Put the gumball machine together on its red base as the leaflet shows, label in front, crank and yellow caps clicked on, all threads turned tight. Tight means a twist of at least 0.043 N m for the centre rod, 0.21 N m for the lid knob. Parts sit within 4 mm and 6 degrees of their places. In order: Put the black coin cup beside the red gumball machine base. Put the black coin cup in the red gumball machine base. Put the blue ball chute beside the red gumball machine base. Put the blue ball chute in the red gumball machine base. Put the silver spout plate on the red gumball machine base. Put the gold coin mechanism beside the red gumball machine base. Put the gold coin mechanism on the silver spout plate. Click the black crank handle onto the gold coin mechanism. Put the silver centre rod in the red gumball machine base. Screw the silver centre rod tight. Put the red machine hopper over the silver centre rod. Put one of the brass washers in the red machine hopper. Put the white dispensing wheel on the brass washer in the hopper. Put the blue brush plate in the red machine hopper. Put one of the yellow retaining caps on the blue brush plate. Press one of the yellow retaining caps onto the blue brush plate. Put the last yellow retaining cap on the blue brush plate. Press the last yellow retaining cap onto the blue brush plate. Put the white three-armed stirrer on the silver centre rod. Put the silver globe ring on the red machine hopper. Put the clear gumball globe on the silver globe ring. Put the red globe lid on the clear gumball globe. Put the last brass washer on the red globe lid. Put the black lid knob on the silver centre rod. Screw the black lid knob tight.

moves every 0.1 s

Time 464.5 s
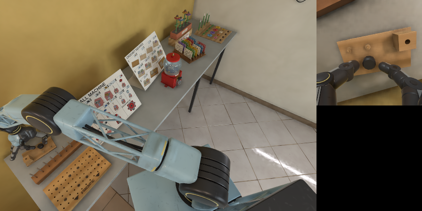C552 R318719348501600500413501451040t500467676i530625657m500530678r470625657e417597322

R501509500
hold
hold
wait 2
Rt500503500m500497500
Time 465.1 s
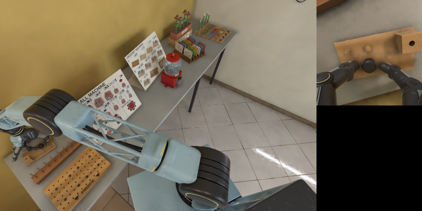C552 R318721348500600500413500451040t500467676i530625657m500531678r470625657e416598322

Rt500505500m500496500
R501500500m500496500
Rt500505500m500496500
R500500500t500505500m500496500
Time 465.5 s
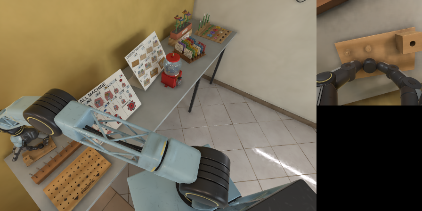C552 R318721348500600500413500451031t500472676i530625657m500526678r470625657e417598322

Rt500505500m500496500
Rt500505500m500496500
R500500500t500502499i500499501m500496499r500499501
Rt500505498i500494505m500491497r500494505
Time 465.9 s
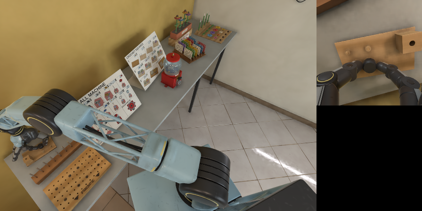C552 R318721348500600500413500451027t500474676i530624657m500525678r470624657e417598322

Rt500508497i500493506m500485495r500493506
Ri500492506r500492506
Rt500509497i500492506m500486495r500492506
Ri500492506r500492506
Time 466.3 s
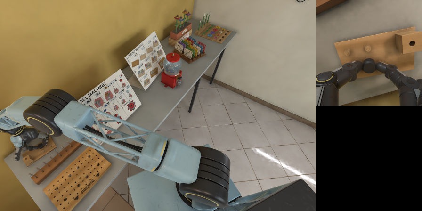C552 R318721348500600500413500451025t500475675i530615665m500523677r470615665e417598322

Ri500492505r500492505
Ri500492505r500492505
Ri500492505r500492505
Ri500492505r500492505
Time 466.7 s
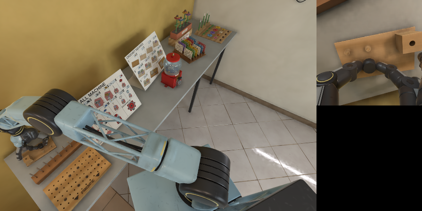C552 R318721348500600500413500451025t500475675i530605671m500523677r470605671e417598322

Ri500492505r500492505
Ri500492504r500493504
hold
hold
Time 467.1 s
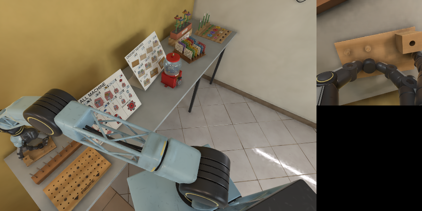C552 R318721348500600500413500451025t500475675i530596676m500523677r470597676e417598322

R500490500i500498501
R501479501
R503465503
R506458508
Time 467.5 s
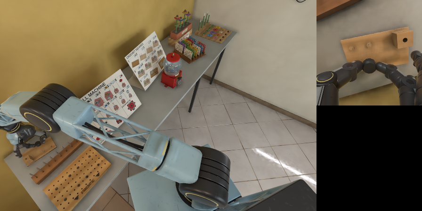C552 R318712349500600500413500451025t500475675i530595676m500523677r470597676e418592322

R512456516
R518457524
R526458533
R531457539
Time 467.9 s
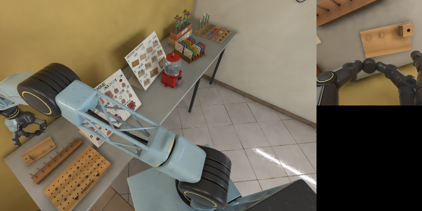C552 R327694360500600500413500451025t500475675i530595676m500523677r470597676e425577326

R536459544
R538462546
R539465547
R539467547
